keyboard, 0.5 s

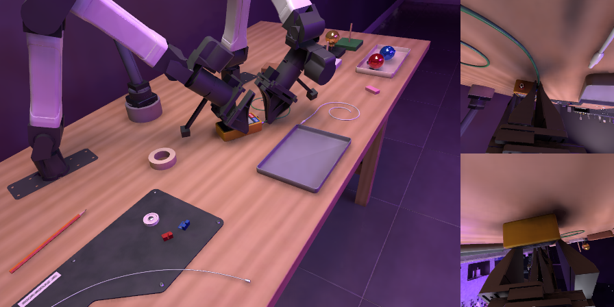R -9 480 780, 66 69 30, -41 -1 91, 59. L 74 482 801, -61 76 -24, 39 2 -92, 5. Camera 499, -4 59 81, 100 7 0

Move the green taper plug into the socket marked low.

R> x10 L> a6 f1 s2 q1 j1 x5
